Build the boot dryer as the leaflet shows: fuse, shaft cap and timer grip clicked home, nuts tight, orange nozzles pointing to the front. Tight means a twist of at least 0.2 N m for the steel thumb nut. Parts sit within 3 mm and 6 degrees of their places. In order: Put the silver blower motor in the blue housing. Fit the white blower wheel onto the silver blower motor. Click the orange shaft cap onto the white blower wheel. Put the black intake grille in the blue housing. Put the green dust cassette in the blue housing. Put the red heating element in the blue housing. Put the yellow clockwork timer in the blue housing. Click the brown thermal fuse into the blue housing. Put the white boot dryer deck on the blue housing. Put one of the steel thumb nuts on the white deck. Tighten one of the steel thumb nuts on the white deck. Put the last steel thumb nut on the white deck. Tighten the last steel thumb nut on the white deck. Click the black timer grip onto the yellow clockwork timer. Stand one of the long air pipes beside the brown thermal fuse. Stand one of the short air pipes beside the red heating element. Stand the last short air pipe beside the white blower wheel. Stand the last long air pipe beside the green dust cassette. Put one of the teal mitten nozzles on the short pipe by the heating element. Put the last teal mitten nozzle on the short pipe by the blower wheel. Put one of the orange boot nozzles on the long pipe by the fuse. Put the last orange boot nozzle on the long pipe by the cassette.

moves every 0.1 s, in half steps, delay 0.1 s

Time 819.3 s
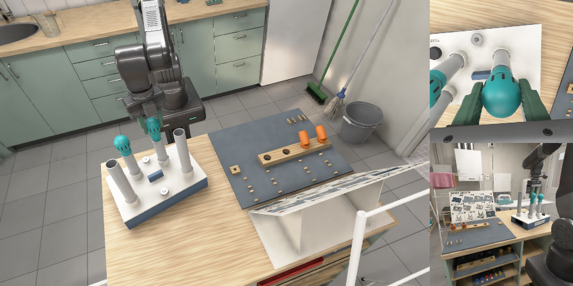C548 R449642397500600500585500553042e448549483

R499532502
R499526502
hold
hold
R499500502500500500512
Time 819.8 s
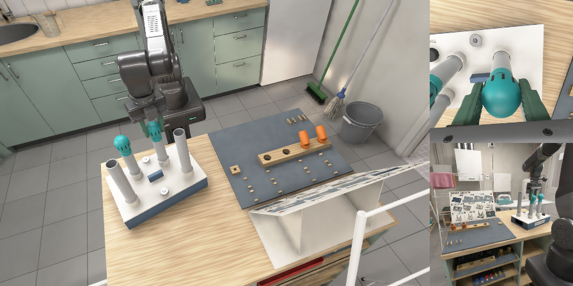C548 R449646397500600500585500553042e448549482

hold
hold
hold
hold
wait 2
R502460501
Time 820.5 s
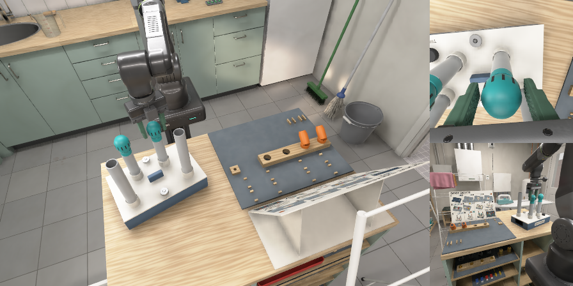C548 R448646397500600500585500553054e448549482

R506422502
R521406507
R545414512500502500500
R577448516500504500500
R598486519500506500494
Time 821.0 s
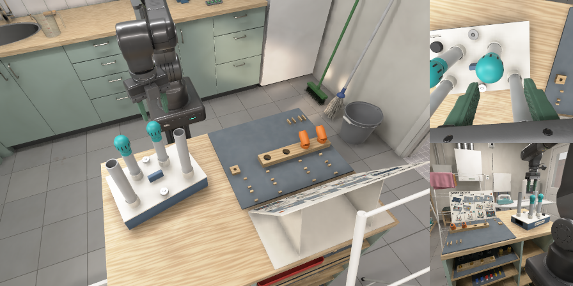C548 R455627398500600499585500552054e448548488

R606518521
R606532521501504498500
R606540521501506498500
R605544519501506498500
R604546521501506498500
